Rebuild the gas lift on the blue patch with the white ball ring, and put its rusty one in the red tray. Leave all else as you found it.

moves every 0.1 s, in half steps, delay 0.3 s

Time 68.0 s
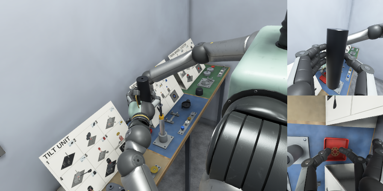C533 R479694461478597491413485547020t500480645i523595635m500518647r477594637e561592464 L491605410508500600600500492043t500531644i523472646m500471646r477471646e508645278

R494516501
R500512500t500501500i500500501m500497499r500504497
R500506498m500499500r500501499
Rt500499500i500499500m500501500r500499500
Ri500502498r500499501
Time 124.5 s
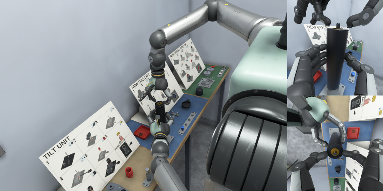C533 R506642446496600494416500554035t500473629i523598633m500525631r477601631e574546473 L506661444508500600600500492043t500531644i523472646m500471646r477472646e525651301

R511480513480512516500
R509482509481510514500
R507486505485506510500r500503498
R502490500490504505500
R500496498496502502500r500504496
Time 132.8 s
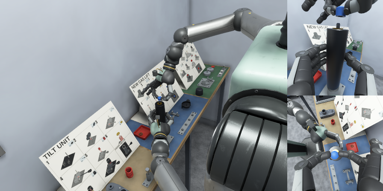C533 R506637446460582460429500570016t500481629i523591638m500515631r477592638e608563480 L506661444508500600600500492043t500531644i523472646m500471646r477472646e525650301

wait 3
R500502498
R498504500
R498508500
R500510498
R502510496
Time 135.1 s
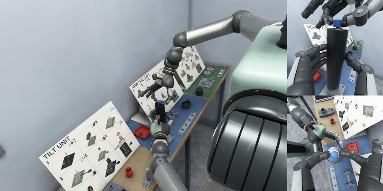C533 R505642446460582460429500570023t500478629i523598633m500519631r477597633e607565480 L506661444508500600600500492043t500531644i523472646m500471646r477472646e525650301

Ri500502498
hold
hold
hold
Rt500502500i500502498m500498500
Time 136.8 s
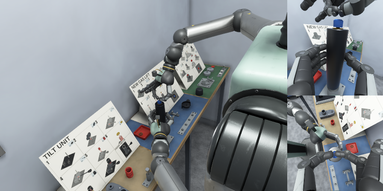C533 R505637446460582460429500570001t500487629i523600632m500506631r477603629e608564480 L506661444508500600600500492043t500531644i523472646m500471646r477472646e525650301

R500510496t500502498i500501499m500495497r500498502
R500512496i500499501m500495497r500496503
R502516498t500505497i500499501m500490494r500496504
R502520500t500514491i500498501m500478483r500496503
R502522500t500520485i500496503m500469471r500494505
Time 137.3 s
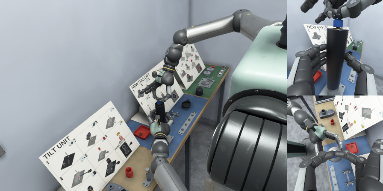C533 R505639446460582460429500570000t500491629i523600632m500505631r477602630e607564480 L506661444508500600600500492043t500531644i523472646m500471646r477472646e525650301

R502526498t500521485i500494504m500468470r500494505
Ri500493505r500494505
Ri500493504
R502518498i500493504r500496502
R504510498i500493504
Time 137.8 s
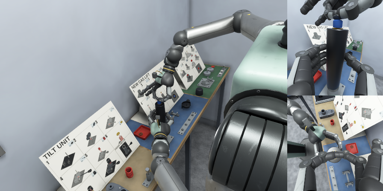C533 R505640446459582460429499570000t500492626i523595636m500504628r477595636e607565480 L506661444508500600600500492043t500531644i523472646m500471646r477472646e525650301

R502498498i500493504r500497502
R502488496i500493504r500494504
R502480496t500521483i500494503m500468468
R502480496t500519485m500470472r500497502
R502488496t500521483m500468468
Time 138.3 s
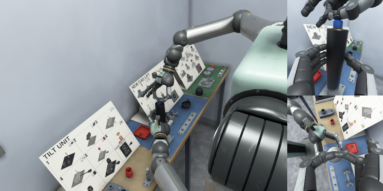C533 R505639446460582460429500570000t500493627i523584642m500503629r477589640e607565480 L506661444509500600600500491043t500531644i523472646m500471646r477472646e525651301

Rr500501499
Ri500499500r500502499
Rr500501499
hold
Rt500518485i500494502m500472472r500497501
R500496496t500515487i500493503m500475476r500495503 Lt500468488i500519495m500518495r500519495
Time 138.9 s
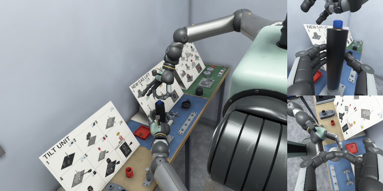C533 R505636446460582460429500570000t500493627i523578645m500503630r477585642e608564480 L506661444508500600600500492043t500531644i523472646m500471646r477472646e525651301

R502488498t500506495i500503499m500486488r500502499e500492500 Lt500488498i500507499m500506499r500507499
R504476500t500485505i500517492m500513504r500512492e504486502 L500498496t500501500i500499500m500499500r500499500
R519468510498500502500t500468508i500522488m500536509r500519487e524486498 L501498488
R536466522496500502500t500468508i500515492m500537509 L500498480i500499500m500499500r500499500
R560468536494500505500i500513491m500526505r500510492 L498498464t500500499i500499500m500499500
R575472545495500507500i500510492m500510501 L499498450t500502500i500497500m500497500r500497500
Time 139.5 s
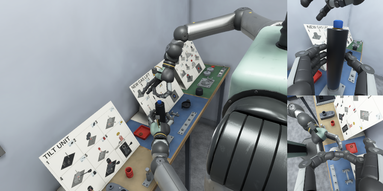C533 R506633446459582459429500570003t500487629i523584642m500508631r477590639e608562480 L506661443508500600600500492046t500534645i523470646m500470647r477470646e525651300

R573472547495500507500t500496501 L500498440t500506500i500493500m500493500r500493500
R562476540496500504500 L506498437t500509500i500490500m500490500r500490500
R543484526496500502500i500503497m500499500 L511500429t500511500i500488500m500488500r500488500
R526492515 L514500422t500512500i500488500m500488500r500488500
R511496505 L517500426t500513500i500488500m500488500r500488500
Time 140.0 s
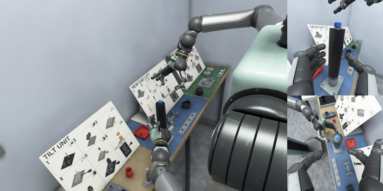C533 R523625457455578456429499571063t500459636i523600631m500540639r477603629e627562477 L506661432508501600600500492054t500537645i523465646m500465647r477466646e526650291

Ri500503497 L516500438i500491500m500491500r500490500
R502498498t500501500 L510498457r500494500
L507498473t500503500
hold
L502500496i500499500
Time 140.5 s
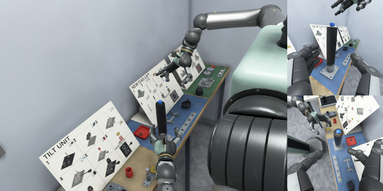C533 R528624460454577455429500571062t500460637i523600631m500539639r477603629e633562475 L510661414508500600600500492086t500552645i523449647m500449647r477449646e531647274

R500498496
hold
hold
hold
hold
hold
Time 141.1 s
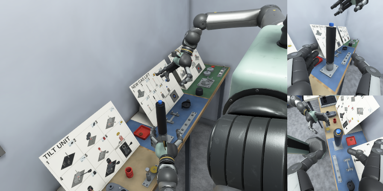C533 R528624460454577455429500571061t500460637i523600631m500539639r477603629e633562475 L510661412509500600600500491089t500554645i523447647m500447647r477447646e531647271

hold
hold
hold
hold
hold
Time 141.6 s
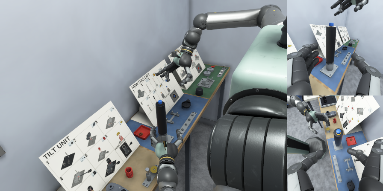C533 R528624460454577455429500571061t500460637i523600631m500539639r477603629e633562475 L510661412509500600600500491089t500554645i523447647m500447647r477447646e531647271

hold
hold
hold
hold
hold
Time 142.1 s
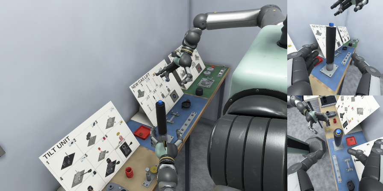C533 R528624460454577455429500571061t500460637i523600631m500539639r477603629e633562475 L510661412509500600600500491089t500554645i523447647m500447647r477447646e531647271

done
